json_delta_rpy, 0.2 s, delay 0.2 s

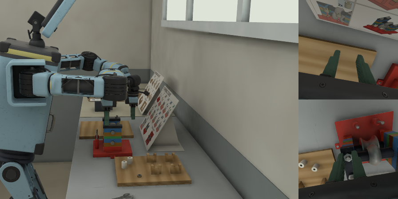R 343 -85 164, 0 -1 -100, 8 100 -1, 16. L 546 226 100, 1 0 -100, -14 -99 0, 35. Base. Camera 70 -1742 648, 27 94 -22, 96 -27 3

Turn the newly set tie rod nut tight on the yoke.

{"right": {"position": {"x": -0.1, "y": 0.0, "z": -0.3}, "rotation": {"roll": 0.6, "pitch": -0.4, "yaw": -25.6}, "grip": 0.06}}
